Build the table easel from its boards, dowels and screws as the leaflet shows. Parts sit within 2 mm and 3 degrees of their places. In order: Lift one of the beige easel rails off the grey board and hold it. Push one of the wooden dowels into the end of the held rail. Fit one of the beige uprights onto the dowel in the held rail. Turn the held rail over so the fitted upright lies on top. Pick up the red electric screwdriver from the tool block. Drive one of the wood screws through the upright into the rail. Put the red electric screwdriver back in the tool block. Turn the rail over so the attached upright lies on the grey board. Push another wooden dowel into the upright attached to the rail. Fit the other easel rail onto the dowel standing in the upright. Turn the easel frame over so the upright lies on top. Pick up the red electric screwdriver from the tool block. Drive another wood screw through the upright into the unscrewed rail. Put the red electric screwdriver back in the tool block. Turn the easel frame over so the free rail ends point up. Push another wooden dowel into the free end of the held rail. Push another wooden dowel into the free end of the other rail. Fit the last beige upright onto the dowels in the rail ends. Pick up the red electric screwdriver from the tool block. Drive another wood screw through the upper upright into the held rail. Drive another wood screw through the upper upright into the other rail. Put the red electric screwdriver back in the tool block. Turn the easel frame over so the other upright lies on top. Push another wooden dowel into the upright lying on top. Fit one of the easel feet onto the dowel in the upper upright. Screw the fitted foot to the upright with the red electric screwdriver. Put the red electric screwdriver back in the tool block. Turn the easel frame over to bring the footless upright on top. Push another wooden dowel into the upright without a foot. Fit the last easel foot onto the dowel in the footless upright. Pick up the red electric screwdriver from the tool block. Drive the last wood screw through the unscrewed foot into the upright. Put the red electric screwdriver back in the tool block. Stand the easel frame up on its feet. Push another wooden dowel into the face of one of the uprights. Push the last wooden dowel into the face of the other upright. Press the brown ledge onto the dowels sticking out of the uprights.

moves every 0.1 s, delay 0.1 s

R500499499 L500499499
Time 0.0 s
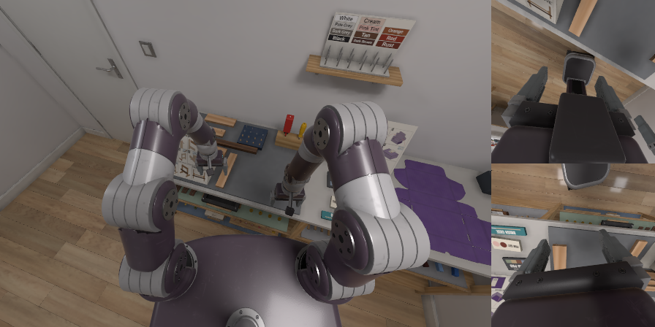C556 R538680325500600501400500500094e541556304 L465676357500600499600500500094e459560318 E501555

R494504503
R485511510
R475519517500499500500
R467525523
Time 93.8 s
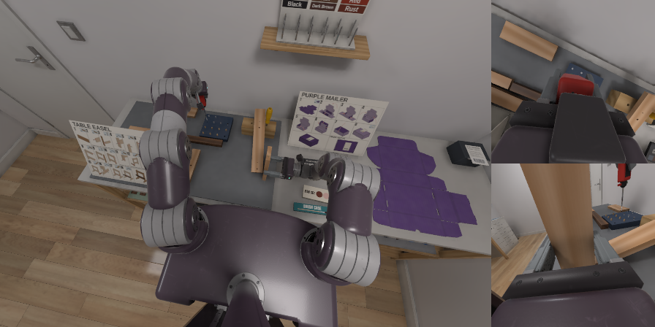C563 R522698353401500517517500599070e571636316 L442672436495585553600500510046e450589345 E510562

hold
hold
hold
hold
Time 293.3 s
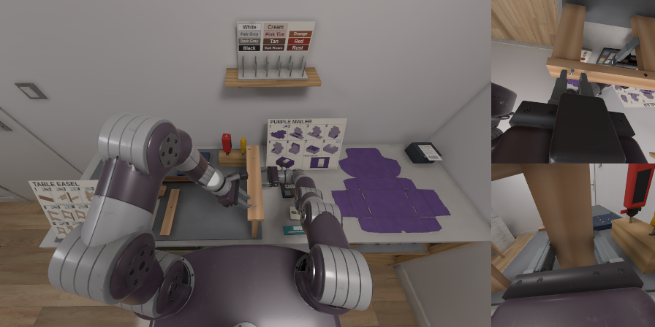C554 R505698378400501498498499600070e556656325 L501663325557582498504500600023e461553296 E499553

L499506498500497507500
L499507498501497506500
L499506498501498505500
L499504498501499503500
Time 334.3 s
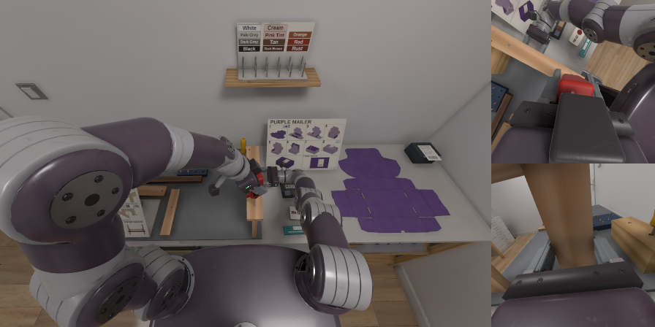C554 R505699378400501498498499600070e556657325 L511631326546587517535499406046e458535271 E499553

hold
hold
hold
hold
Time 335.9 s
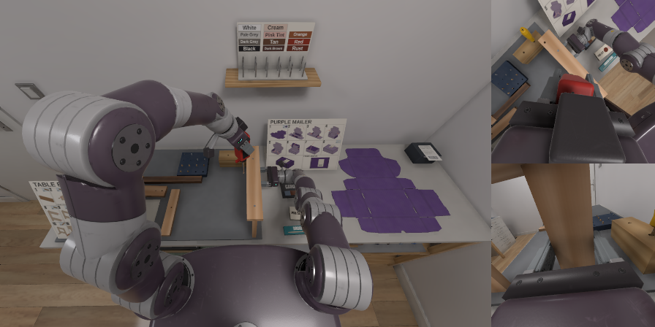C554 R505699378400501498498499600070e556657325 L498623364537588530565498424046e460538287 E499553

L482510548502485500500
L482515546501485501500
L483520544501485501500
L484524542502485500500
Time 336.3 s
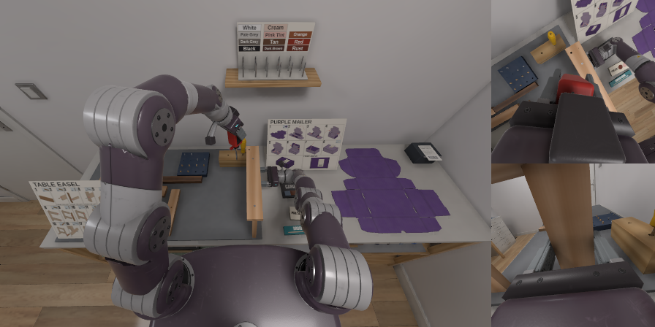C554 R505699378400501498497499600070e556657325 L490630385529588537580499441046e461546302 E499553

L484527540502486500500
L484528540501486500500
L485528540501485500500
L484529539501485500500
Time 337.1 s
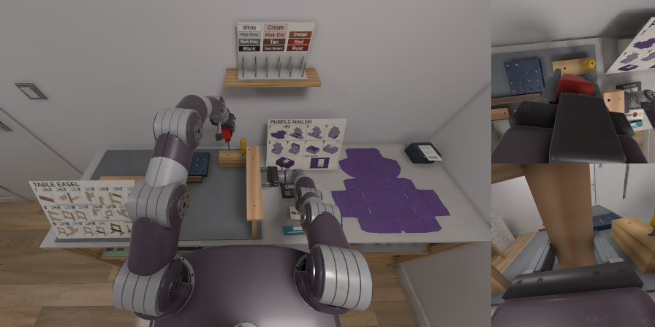C554 R505699378400501497497499600070e556657325 L477658420510589545598500480046e462578330 E499553

L492523519502493500500
L497517507502497500500
L499508500
L500502499
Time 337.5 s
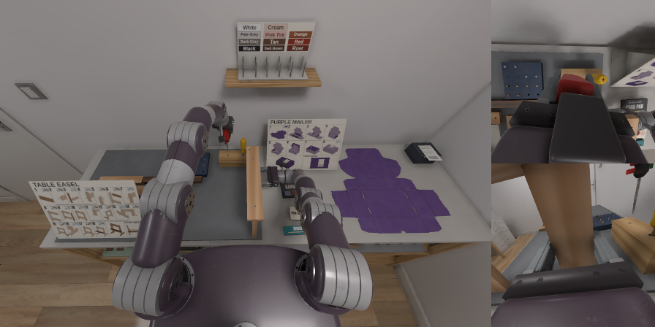C554 R505699377400501497497499600070e556657324 L475667425507588547599500486046e462588333 E499553

hold
hold
hold
hold
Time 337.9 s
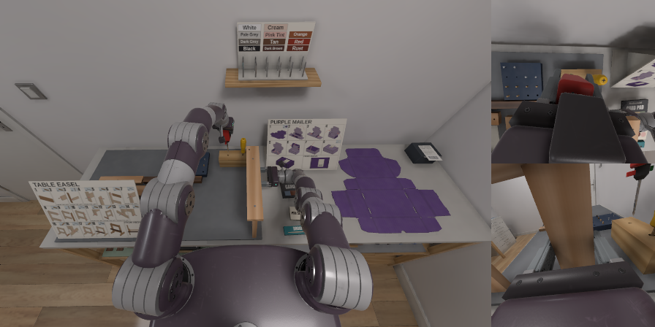C554 R505699378400501497497499600070e556657324 L475667425507588547599500486046e462589333 E499553

hold
hold
hold
hold
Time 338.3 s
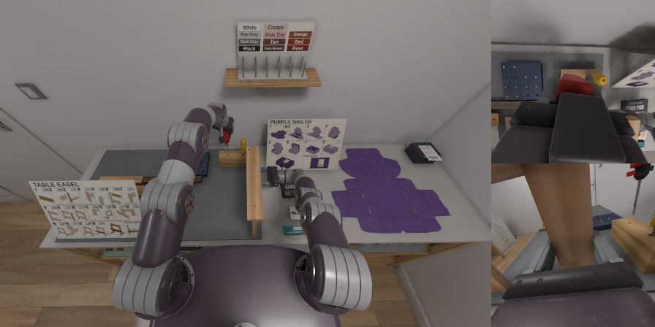C554 R505699378400501497497499600070e556657324 L475667425507588547599500486046e462589333 E499553

L499502497
L499505497
L499508497
L499509497
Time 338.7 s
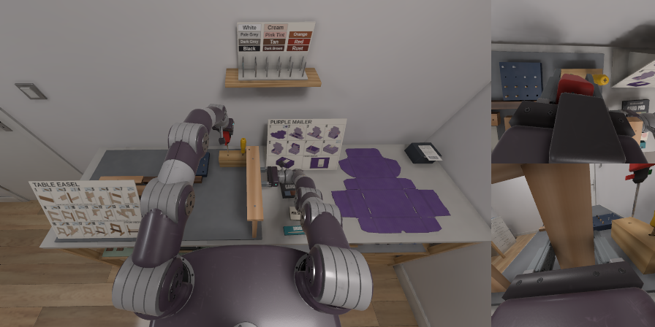C554 R505699378400501497497499600070e556657324 L475670425507588547599500486046e462590334 E499553

L499509497
L499508497
L499510498
L499515498
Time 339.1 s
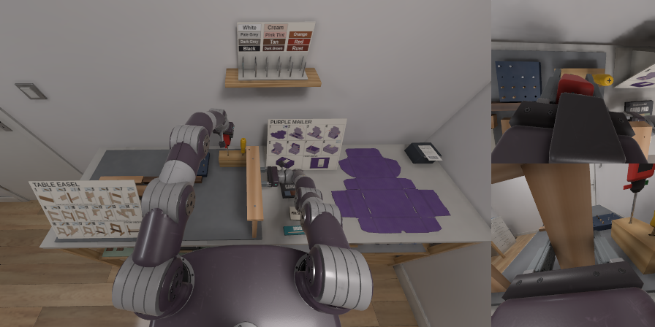C554 R505699378400501497497499600070e556657324 L475675424507588547599500486046e462593334 E499553

L499521498
L500524499
L500522499
L500516498
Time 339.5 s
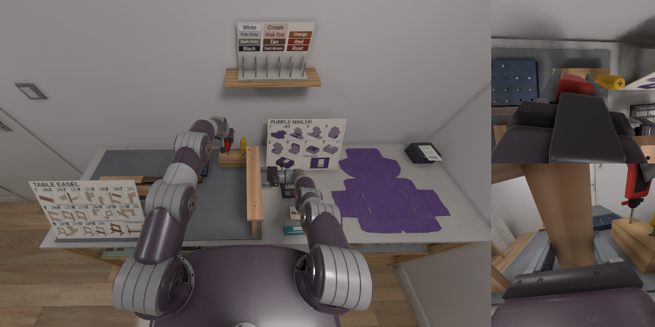C554 R505699378400501497497499600070e556657324 L475686424506588547599500486046e462601336 E499553

L500508498
L500503498
hold
hold
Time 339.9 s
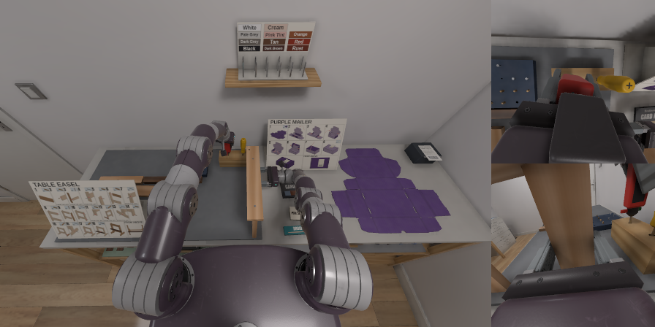C554 R505699378400501497497499600070e556657324 L475689424506588547599500486046e462603336 E499553

hold
R499492498499500500500e501486507 L500499499500500500526
R499486497495500500500 L499497498
R500483495484500500500 L498486491
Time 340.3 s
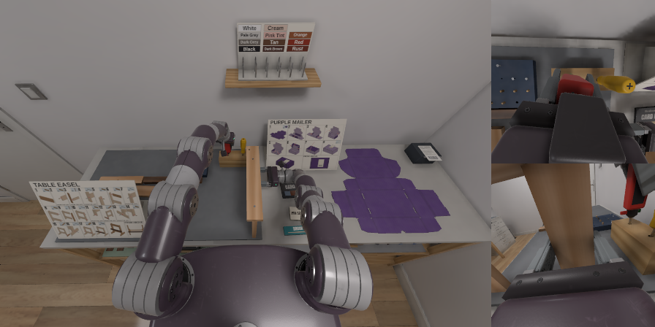C554 R505697377400501498498501600070e556652327 L475689424506588547599501486072e462604336 E499553

R499486492473500500500 L497476483
R499488490469500500500 L497463478
R499491488469499500500 L494458474500500500493
R499492485471499500500 L478469476
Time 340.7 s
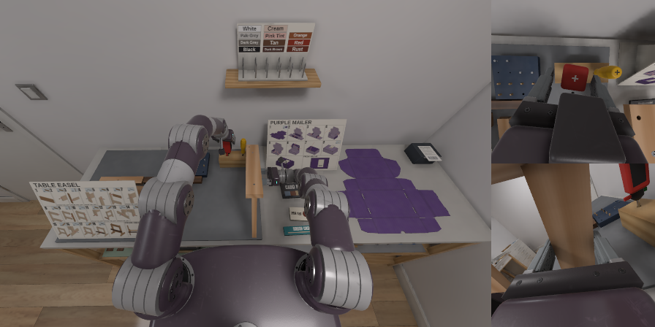C554 R505694374400501498499545589070e557641331 L473675416506587548599500486068e461584331 E499553

R498492483471500500500 L461484481499500500491
R497492482471500500500 L452497485
R497492480471499500500 L449506487499500500492
R497493478471499500500 L450515487499501500500
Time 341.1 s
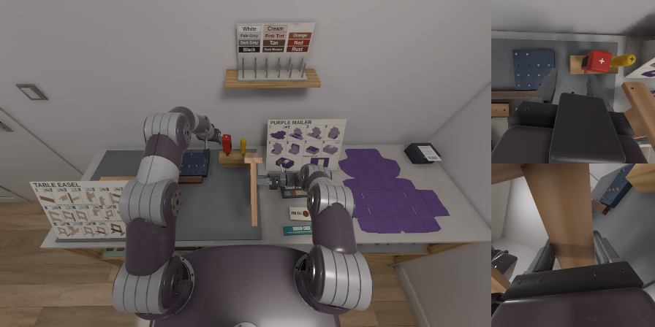C554 R504691367400501498500581559070e558631333 L454673410506588548599500486050e451577328 E499553

R497492476471499501500 L454523488499502500493
R498492476473499501500 L461531490498506501500
R498492475472499500500 L466538490497511502493
R498492475473499500500 L470541490497514502500
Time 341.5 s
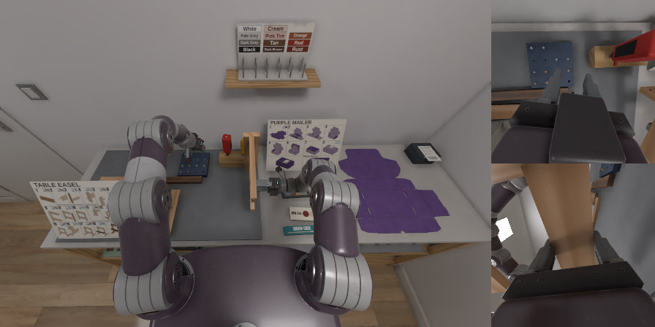C554 R503689357400502498502599515070e558624333 L437686406510589544597500477036e439586330 E499553

R498491475473500501500 L472543490497515502492
R498491475473500501500 L473544491496515502500
R498492475473500501500 L474542491496514501496
R498492476473500501500e501497501 L478535492497512501500e482540503
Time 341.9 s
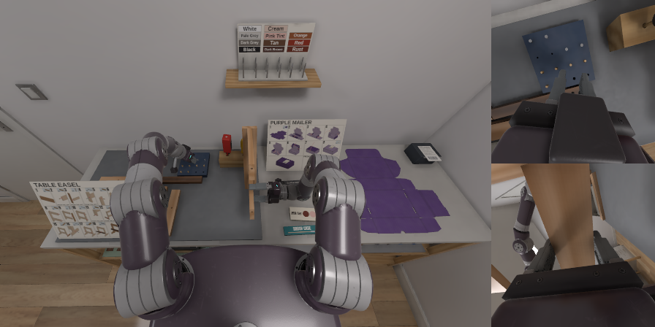C554 R503686346400502498502594466070e559618333 L424706402518592535590499456024e429606331 E499553

R498492477474500501500 L484524494499509502500
R499492478475500501500 L490514495499505502500
R499493479475500501500 L495506497500502501500
R499496481474500501500
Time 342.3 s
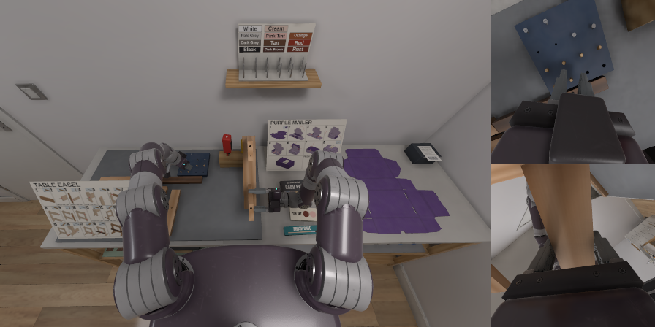C554 R502684337400501499502569427070e560615333 L419714401520593532585500448024e425615331 E499553

R499498484474500501500
R499503486475500501500 L501499499500500500500
R499508488475500501500
R500515491475500500500
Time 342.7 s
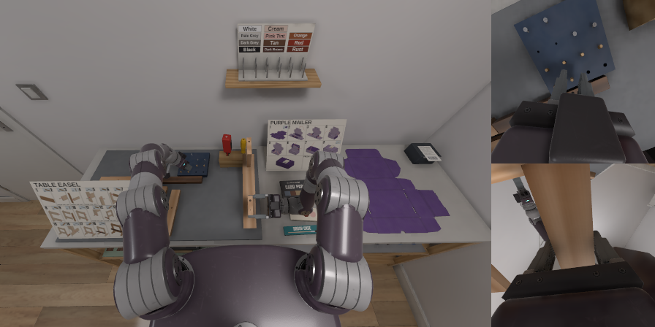C554 R501686331400501498502527404070e560617333 L419714401520593532585500448024e425615332 E499553

R500520494477501500500
R500519497486501500500
R500514498496501500500
R500509499
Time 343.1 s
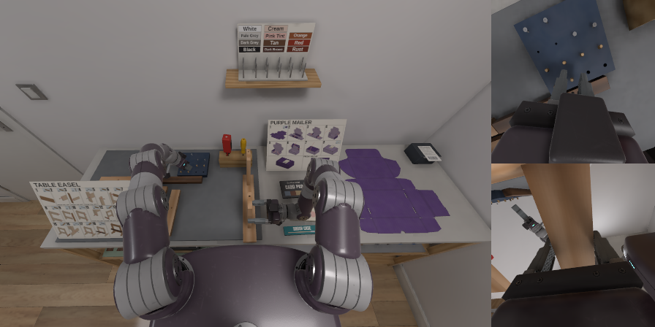C554 R501695329400501499501499400070e560625332 L419714401520593532585500448024e425615331 E499553

R501505499
hold
R500500499
hold
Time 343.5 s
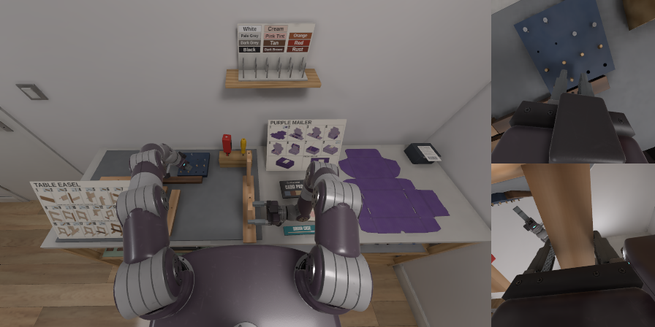C554 R501696330400501499501501400070e560627332 L419714401520593532585500448024e425615332 E499553

hold
hold
hold
hold
hold
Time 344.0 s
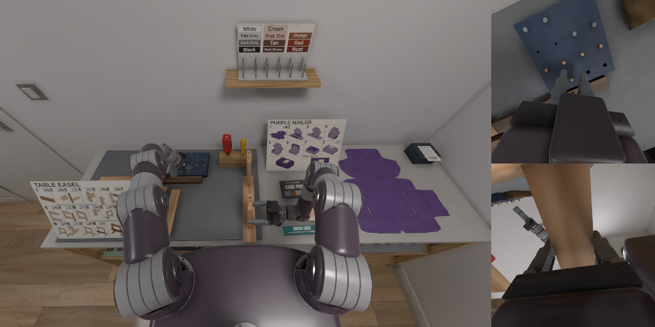C554 R501696330400501499501501400070e560627332 L419714401520593532585500448024e425615332 E499553

hold
hold
L500504499
L500509499
L500512499
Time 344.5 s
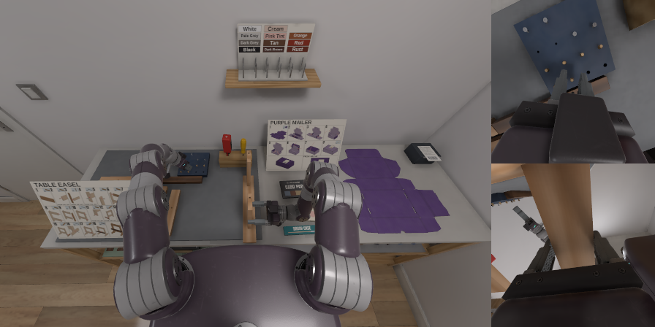C554 R501696330400501499501501400070e560627332 L419716401520593532585500448024e425618332 E499553

L500512499
R500500499501500500500 L500509499
L500505499
L501502499
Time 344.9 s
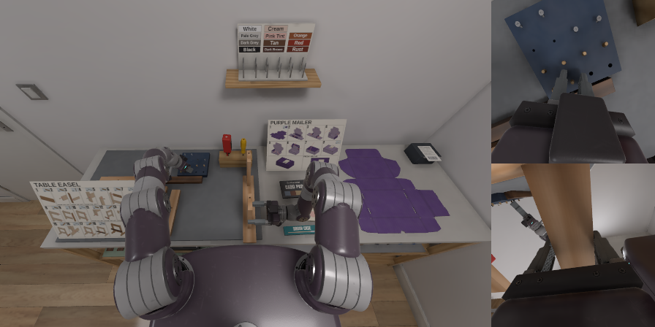C554 R501696330400501499501501400070e560627332 L419720401520593532585500448024e425623331 E499553

L501500499
L500500499
L500499499500500500476
hold
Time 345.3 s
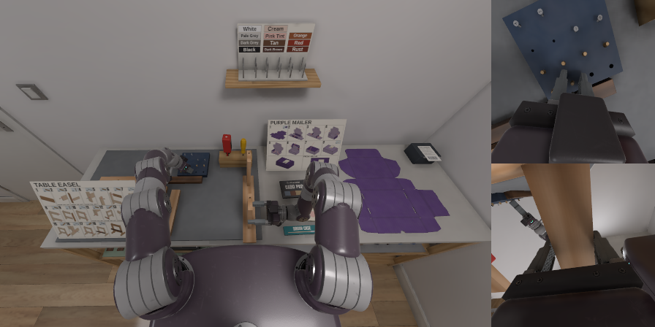C554 R501696330400501499501501400070e560627332 L419721401520593532585500448022e425624331 E499553

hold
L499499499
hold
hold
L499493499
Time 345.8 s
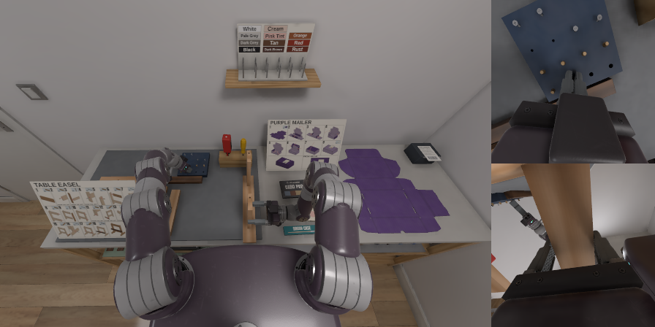C554 R501696330400501499501501400070e560627332 L419721401520593532585500448006e425624331 E499553

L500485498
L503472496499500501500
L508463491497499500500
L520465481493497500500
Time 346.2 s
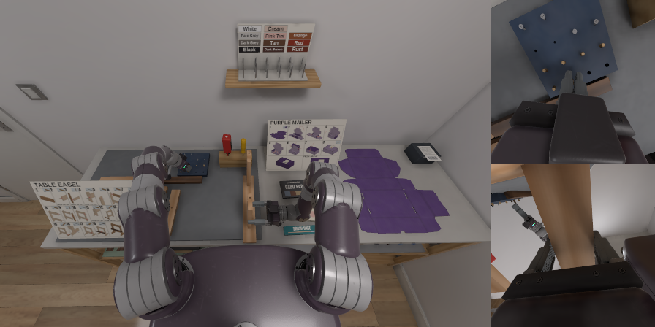C554 R501696330400501499501501400070e560628332 L420713401519593531585500448008e426610332 E499553

L532472471490496500500
L538474466489496501500
L538474466490496502500
L537474467492497502500
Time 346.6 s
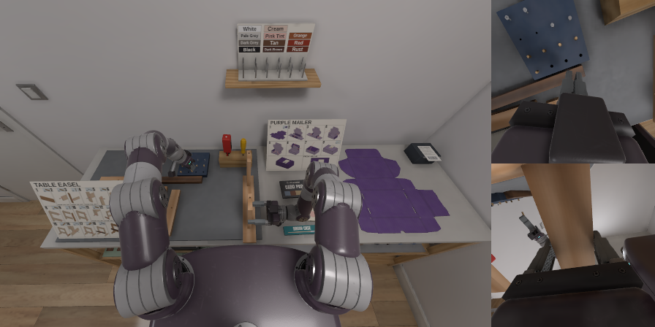C554 R501696330400500499501501400070e560628332 L434700389516597520589495454006e436590331 E499553

L537475467494498502500
L538475468495498503500
L538475468496499503500
L538474469498500503500
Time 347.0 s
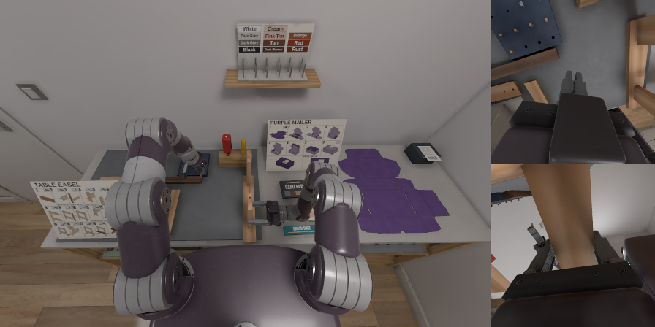C554 R501696330400500499501501400070e560628332 L450689376511598514591496458006e448574325 E499553

L537474469
L538474469501501502500
L538475470502502502500
L538475470502503500500
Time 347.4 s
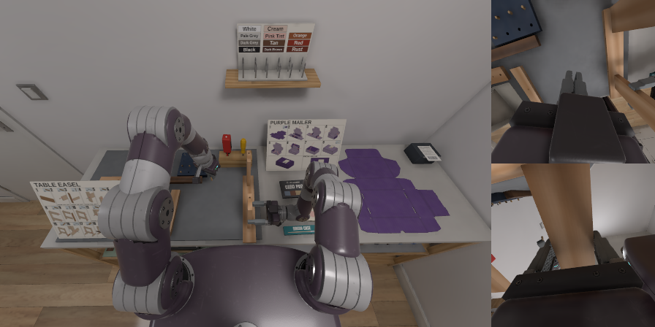C554 R501696330400500499501501400070e560628332 L466678363507599515590500457006e459560315 E499553

L538474471503503499500
L538474471504504499500
L538474470505505498500
L539474471506505496500
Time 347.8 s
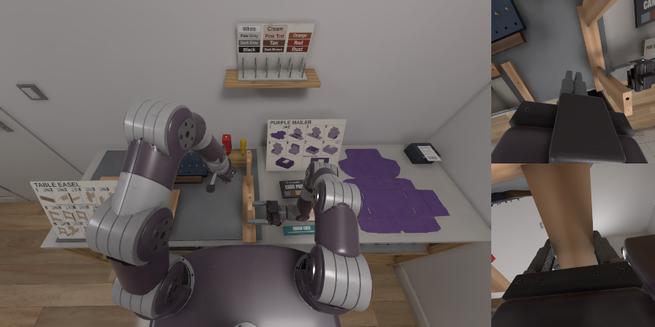C554 R501696330400500499501501400070e560628332 L483667351508597521588503452006e467550301 E499553

L540474471506505495500
L540476471506506494500
L537481472506506493500
L524496481
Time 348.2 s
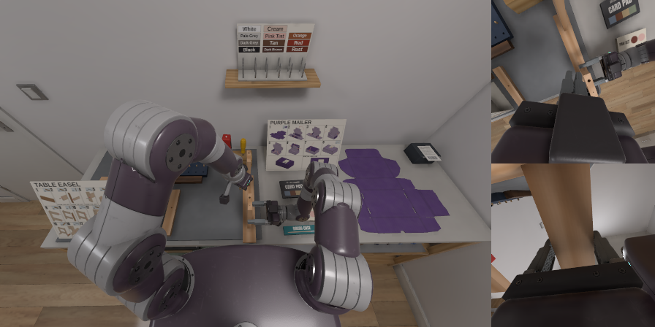C554 R501696330400500499501501400070e560628333 L500656339517594530584502446006e470543287 E499553

L510510491501501498500
L504511496
L501505498
hold
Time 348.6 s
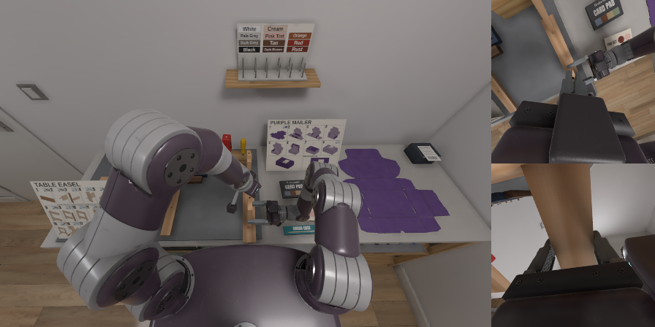C554 R501696330400500499501501400070e560628332 L504659336520593531583501444006e471546287 E499553

hold
L499500499
L499500499
hold
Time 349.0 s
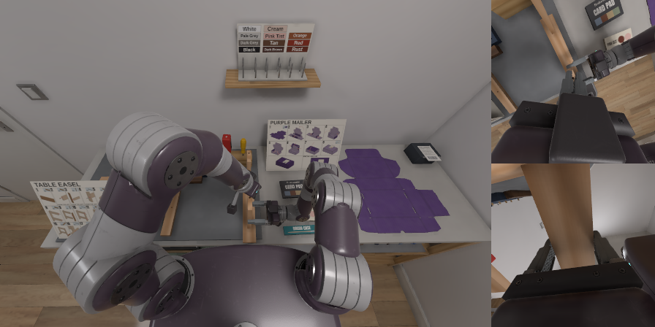C554 R501696330400500499501501400070e560628332 L504659336520593531583501444006e471546287 E499553

hold
hold
hold
hold
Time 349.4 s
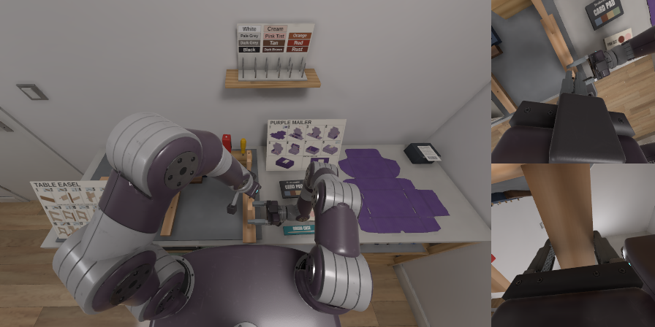C554 R501696330400500499501501400070e560628333 L504659336520593531583501444006e471546287 E499553

hold
L500502499
L501505499499500499500
L501508498
L501509498499501499500
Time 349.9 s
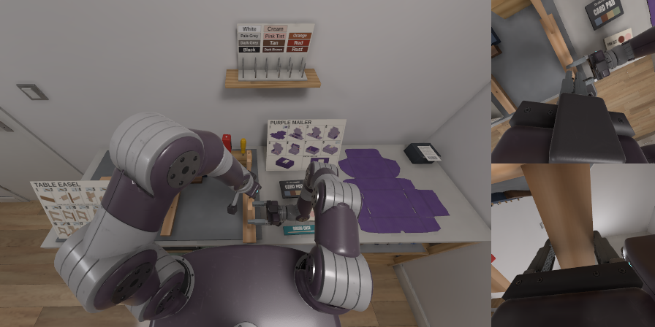C554 R501696330400500499501501400070e560628333 L505661336520593531583500444006e473547290 E499553

L500507498
L499506498500500499500
L499505498
L499504499
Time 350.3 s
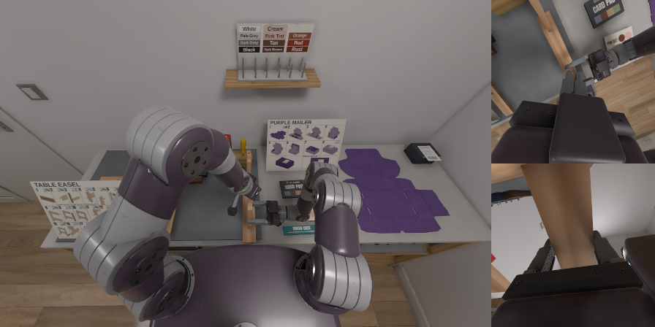C554 R501696330400500499501501400070e560628332 L505664336522593530583499444006e474548292 E499553

L500503499
L500502499
L499502499
hold
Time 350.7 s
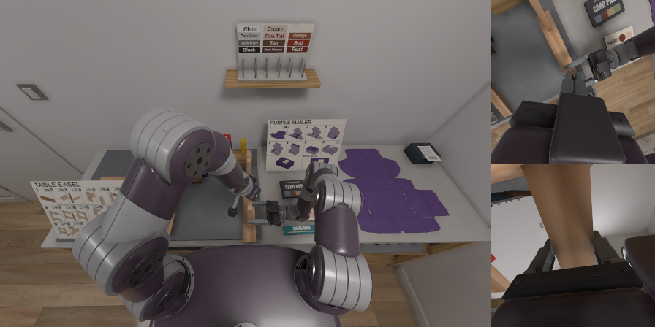C554 R501696330400500499501501400070e560628333 L505665336522593530583499444006e475549293 E499553

hold
L499504498
L499506498
L499504499
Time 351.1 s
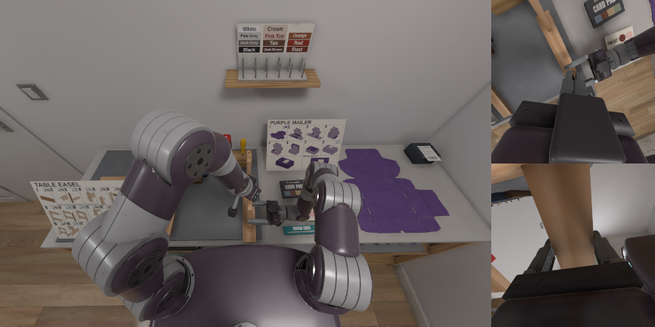C554 R501696330400500499501501400070e560628333 L505666336522593531583499444006e475550293 E499553

L499501499500500500511
L499500499
hold
hold
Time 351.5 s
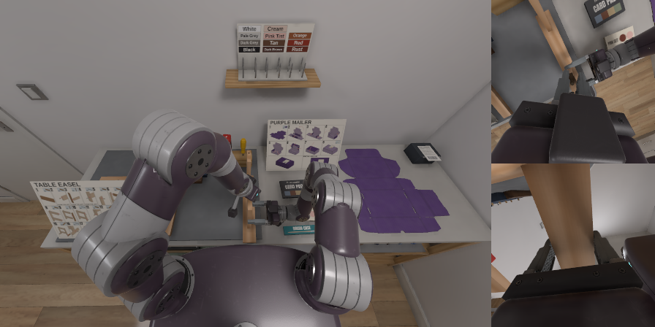C554 R501696330400500499501501400070e560628332 L505666336522593530583499444017e475550293 E499553

L499497498
L500492497
L501487496
L503492492
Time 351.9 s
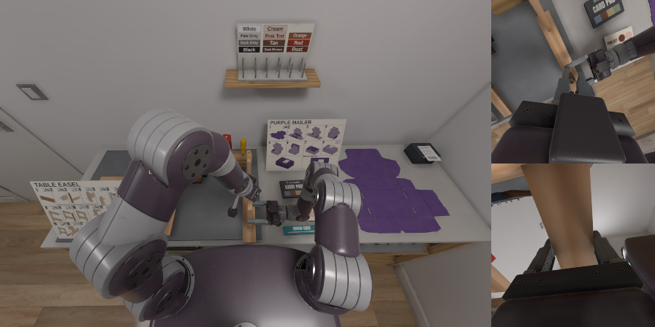C554 R501696330400500499501501400070e560628332 L505663335522593531583499444017e474547291 E499553

L505500489
L503505492
L501507496
L500508497
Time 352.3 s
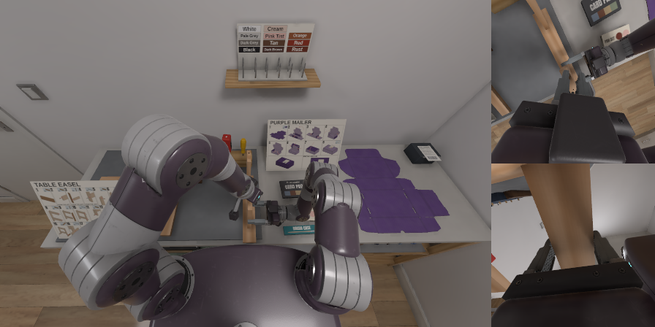C554 R501696330400500499501501400070e560628333 L506664333522593530583498444017e474549289 E499553

L500510497
L500513497499500501500
L500513497
L500512497
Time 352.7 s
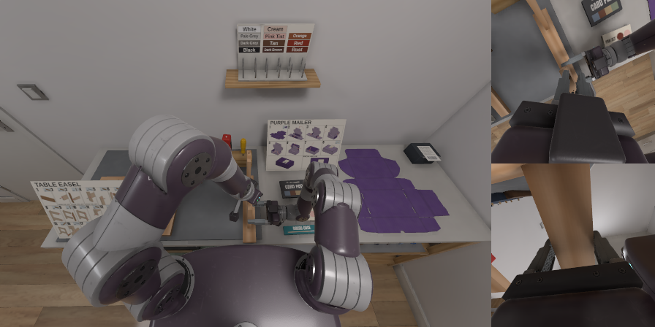C554 R501696331400500499501501400070e560628333 L506666333522592531583499444017e475550291 E499553

Le489521484
Le489521484
Le489521484
Le489521484
Le489521484
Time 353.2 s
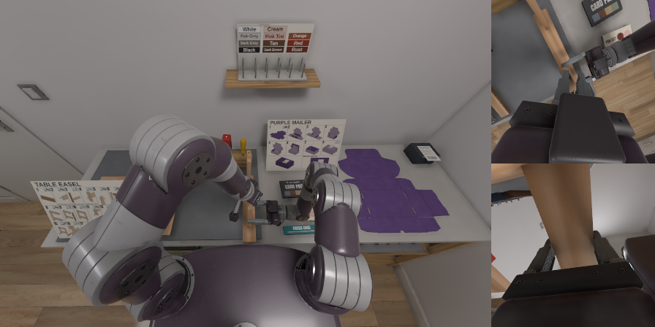C554 R501696331400500499501501400070e560628333 L506666333522592532583499444017e475550291 E499553

hold
hold
L500498497
L498486500498499501500
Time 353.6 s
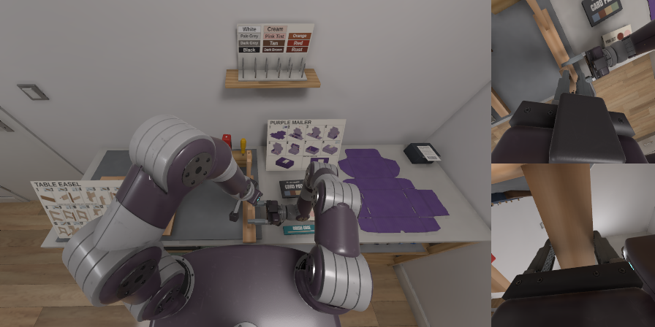C554 R501696331400500499501501400070e560628333 L506666333522593531583499444017e474549290 E499553

L489478511499496501500
L475481517499492502500
L466490522500489502500
L462497525500488502500
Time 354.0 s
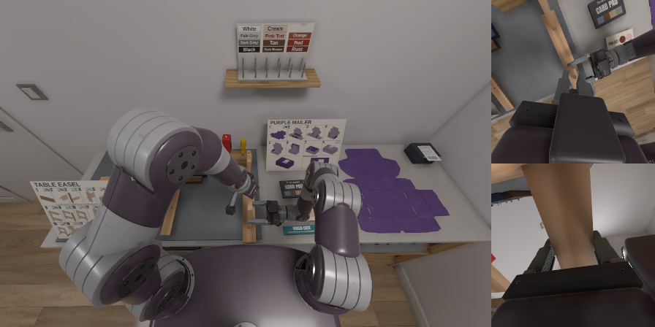C554 R501696330400500499501501400070e560628333 L501659337519593530586499449017e470545289 E499553

L470500519500491501500
L485499509500496501500
L494498502
L492499503500498500500
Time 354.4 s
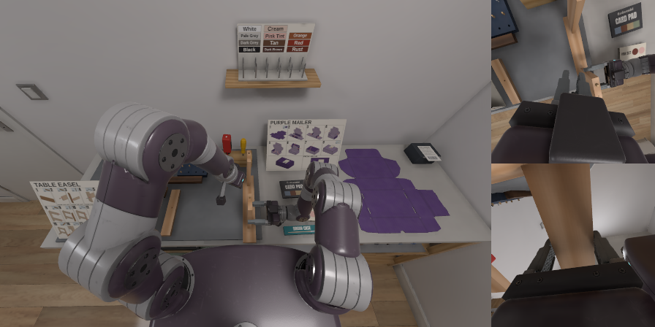C554 R501696330400500499501501400070e560628332 L490659344514594532592500460017e466545291 E499553

L485500509500496500500
L481500512500495500500
L480499512500495501500
L478499513500494501503
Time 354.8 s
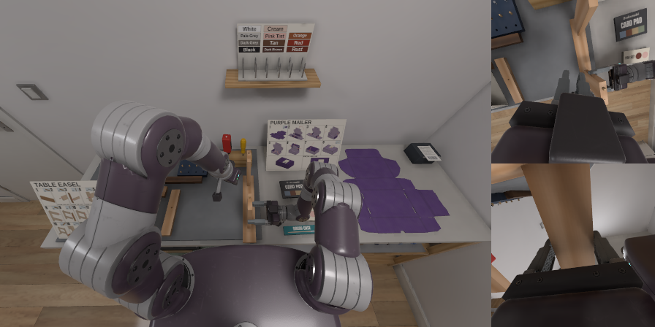C554 R501696330400500499501501400070e560628332 L483659349512594532594500465017e463546294 E499553

L470500519501492501500
L461499526501490501500
L456499528501489501500
L454500530501489501500
